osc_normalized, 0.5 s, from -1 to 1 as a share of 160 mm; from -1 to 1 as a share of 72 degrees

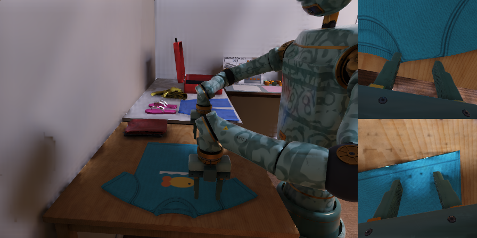R 452 -126 58, 1 0 -100, -100 0 -1, 50. L 451 264 56, -1 0 -100, -100 0 1, 50. Base. Camera 511 789 485, 5 -93 -35, -100 -6 2

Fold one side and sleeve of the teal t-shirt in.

[-0.010, -0.002, -0.217, 0.000, 0.001, 0.006, 0.10, -0.021, -0.016, -0.211, 0.005, -0.006, -0.001, 0.09, 0.000, 0.000, 0.000]
